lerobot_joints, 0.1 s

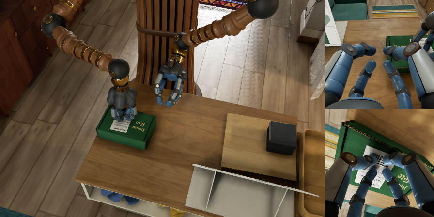R joints 29 68 -88 95 66 -93 0, 686 -49 936, 3 0 -100, 42 91 1, 24, tips 0 -22 179, 22 0 179, 0 22 179, -22 0 179. L joints 30 103 -139 137 0 -82 -91, 643 127 1021, 87 -12 -48, 24 -75 62, 30, tips 0 24 179, 25 0 179, 0 -25 179, -25 0 179. Torso joints 401. Base. Camera 1537 283 2119, -61 -11 -78, -19 98 1
{"right_j1.pos": 29.0, "right_j2.pos": 67.7, "right_j3.pos": -87.9, "right_j4.pos": 94.8, "right_j5.pos": 66.3, "right_j6.pos": -93.2, "right_j7.pos": -0.4, "right_grip.pos": 12, "right_thumb_x.pos": 0.0, "right_thumb_y.pos": -21.9, "right_thumb_z.pos": 178.7, "right_index_x.pos": 22.3, "right_index_y.pos": 0.3, "right_index_z.pos": 178.8, "right_middle_x.pos": -0.4, "right_middle_y.pos": 21.9, "right_middle_z.pos": 178.7, "right_ring_x.pos": -21.7, "right_ring_y.pos": -0.2, "right_ring_z.pos": 178.5, "left_j1.pos": 30.4, "left_j2.pos": 103.2, "left_j3.pos": -139.4, "left_j4.pos": 137.3, "left_j5.pos": -0.4, "left_j6.pos": -81.8, "left_j7.pos": -91.4, "left_grip.pos": 15, "left_thumb_x.pos": 0.0, "left_thumb_y.pos": 24.4, "left_thumb_z.pos": 178.8, "left_index_x.pos": 25.2, "left_index_y.pos": 0.2, "left_index_z.pos": 179.0, "left_middle_x.pos": 0.4, "left_middle_y.pos": -24.8, "left_middle_z.pos": 178.5, "left_ring_x.pos": -25.1, "left_ring_y.pos": 0.0, "left_ring_z.pos": 178.8, "t1.pos": 400.7, "forward.pos": 0.0, "left.pos": 0.0, "turn_left.pos": 0.0}

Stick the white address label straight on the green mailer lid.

{"right_j1.pos": 29.4, "right_j2.pos": 68.6, "right_j3.pos": -87.2, "right_j4.pos": 96.0, "right_j5.pos": 67.3, "right_j6.pos": -94.3, "right_j7.pos": 0.1, "right_grip.pos": 13, "right_thumb_x.pos": 0.0, "right_thumb_y.pos": -22.7, "right_thumb_z.pos": 179.0, "right_index_x.pos": 22.4, "right_index_y.pos": -0.7, "right_index_z.pos": 178.9, "right_middle_x.pos": 0.2, "right_middle_y.pos": 22.9, "right_middle_z.pos": 179.2, "right_ring_x.pos": -21.9, "right_ring_y.pos": 0.1, "right_ring_z.pos": 179.3, "left_j1.pos": 30.4, "left_j2.pos": 103.3, "left_j3.pos": -139.4, "left_j4.pos": 137.5, "left_j5.pos": -0.5, "left_j6.pos": -82.0, "left_j7.pos": -91.4, "left_grip.pos": 16, "left_thumb_x.pos": 0.0, "left_thumb_y.pos": 24.0, "left_thumb_z.pos": 178.6, "left_index_x.pos": 25.3, "left_index_y.pos": 0.0, "left_index_z.pos": 178.8, "left_middle_x.pos": 0.3, "left_middle_y.pos": -24.9, "left_middle_z.pos": 178.5, "left_ring_x.pos": -24.8, "left_ring_y.pos": 0.0, "left_ring_z.pos": 178.6, "t1.pos": 401.1, "forward.pos": 0.0, "left.pos": 0.0, "turn_left.pos": 0.0}
